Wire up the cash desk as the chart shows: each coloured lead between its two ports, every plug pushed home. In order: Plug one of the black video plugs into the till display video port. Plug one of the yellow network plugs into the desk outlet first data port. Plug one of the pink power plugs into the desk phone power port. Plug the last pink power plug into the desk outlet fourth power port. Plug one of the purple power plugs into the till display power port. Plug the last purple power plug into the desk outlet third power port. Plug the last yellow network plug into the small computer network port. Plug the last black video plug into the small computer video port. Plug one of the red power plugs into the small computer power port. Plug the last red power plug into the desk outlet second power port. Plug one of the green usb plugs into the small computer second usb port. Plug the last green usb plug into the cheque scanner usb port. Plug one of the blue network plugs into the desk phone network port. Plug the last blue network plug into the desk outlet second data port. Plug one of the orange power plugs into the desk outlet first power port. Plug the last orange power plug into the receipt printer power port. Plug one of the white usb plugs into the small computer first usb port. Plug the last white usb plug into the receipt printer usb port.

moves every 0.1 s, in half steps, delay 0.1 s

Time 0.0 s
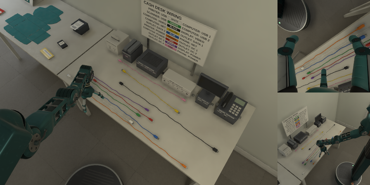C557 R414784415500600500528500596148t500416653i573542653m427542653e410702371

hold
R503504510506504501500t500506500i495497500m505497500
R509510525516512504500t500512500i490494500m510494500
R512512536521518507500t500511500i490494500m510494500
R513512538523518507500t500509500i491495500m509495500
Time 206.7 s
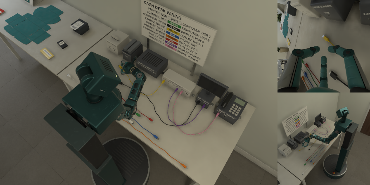C557 R466799496453566559541575449028t500478652i519511652m481511652e477785393

R498502500498500500500
hold
hold
R489512523
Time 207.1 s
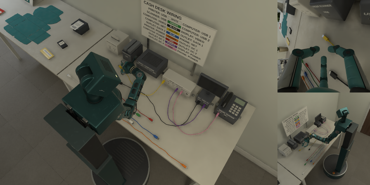C557 R466799497453567558542574447028t500478652i519511652m481511652e477785394

R476524549
R467536568502498500500
R467544572
R475552553
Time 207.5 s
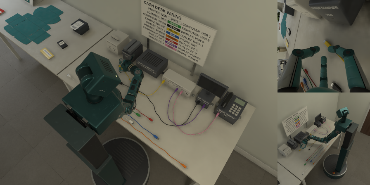C557 R461805507452567557542574448028t500478652i519511652m481511652e477781400

R484552528
R495538509
R500520502
R500510500
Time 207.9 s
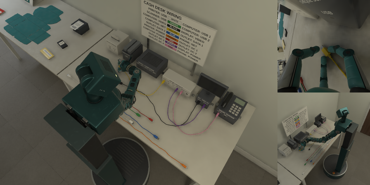C557 R458814513452567557542575448028t500478652i519511652m481511652e476777408

R500506500t500503500i498499500m502499500
R500508500t500508500i494496500m506496500
Rt500511500i491495501m509495501
R500508500t500503499i497498499m503498499
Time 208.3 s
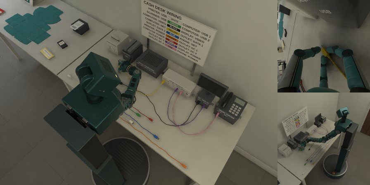C557 R458815513453566558542575449018t500483653i515509652m485509652e476776408

R500508500t500508495i489494493m511494493
Rt500514491i480488485m520488485
R500508498t500518489i474485481m525485481
Rt500509494i478487485m522487485
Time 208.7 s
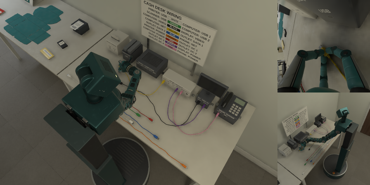C557 R458815513453566558542575449005t500496646i513507651m487507651e476776408

Rt500505497i475486482m525486482
Rt500504498
hold
Rm525486482
Ri474486482
Ri474486482m526486482
Ri474486481m526486481
R498500500t500503498i474486481m526486481
R498490500i474486481m526487481
R500474500i474487481m526487481
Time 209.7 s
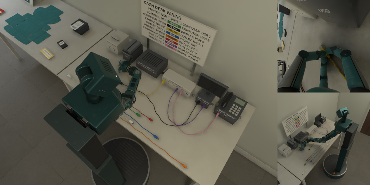C557 R458815513453566558542575449004t500498645i513507651m487507651e476776408

R500460498i474487481m526487481
R499448496502500500500i474487481m526487481
R497442494506504499500t500503499i474487481m526487481
R504450486514512500500i474487481m526487481
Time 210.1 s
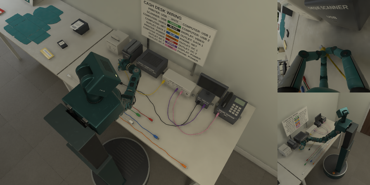C557 R458808513453566558542575449004t500498645i513507651m487507651e476778406

R513462479522518501500i473487481m526487481
R524476471526526503500i473487481m527487481
R533484466524530503500i473487481m527487481
R539492461520532505500t500502499i473487481m527487481
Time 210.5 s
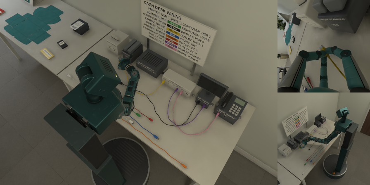C557 R461799509461557572536582454004t500499645i513507651m487507651e473784396

R543494461516534504500i473487481m527488481
R546500459511536505500i473488481m527488481
R546502459509536505500i473488481m527488481
R546502457507536505500i473488481m527488481
